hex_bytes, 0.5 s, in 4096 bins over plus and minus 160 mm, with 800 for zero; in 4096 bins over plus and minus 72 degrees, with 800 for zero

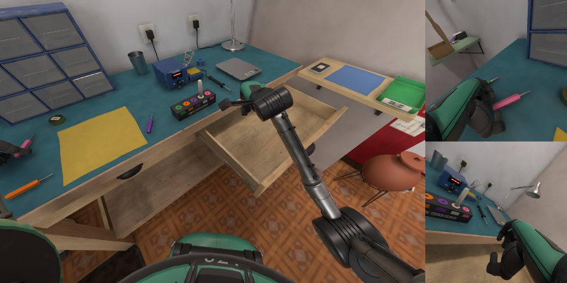R 106 330 430, -1 91 42, -4 -42 91, 16, tips 18 25 107, 17 68 108, 6 43 74, -10 40 66, -21 39 59. L -642 388 252, -7 94 34, 98 0 20, 15, tips 17 -25 106, 18 -69 108, 6 -43 75, -10 -40 66, -22 -39 59. Base. Head 5 44. Camera 1274, -1 79 61, 100 1 0

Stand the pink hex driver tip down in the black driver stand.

800800800800800800D628008008008008008008008008008008008008008008007F580A81A800800800D6C800800800800800800800800800800800800800800800800800800800800
